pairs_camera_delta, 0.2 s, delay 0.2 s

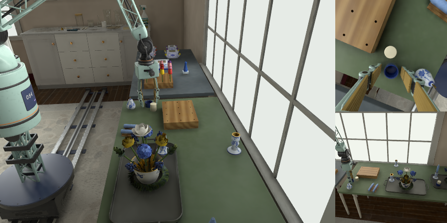R -112 -60 1489, 2 88 48, -95 17 -27, 69. Base. Camera 689, -3 -88 -48

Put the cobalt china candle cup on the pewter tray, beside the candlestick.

position x=+0 y=+0 z=+0 rotation rx=+0.0 ry=+0.0 rz=-0.1 grip=-31 | base forward=+0 left=+0 turn_left=+0.0
